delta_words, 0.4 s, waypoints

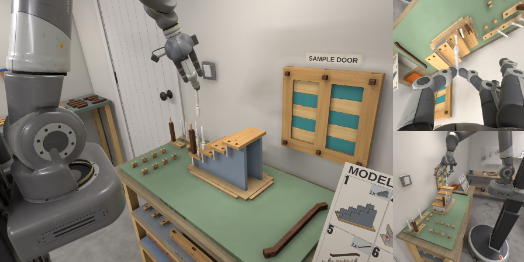R -29 226 934, 29 95 10, -10 -8 99, 2, tips 0 -15 175, 30 99 175, 0 10 177, -30 95 176. Base. Camera 647, -4 41 91, 99 11 0

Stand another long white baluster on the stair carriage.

R right 15 down 48 near 30 tipaway 1 cw 14 tipright 2 close 2t500510496i500500500m500483492r500500500 B500500500
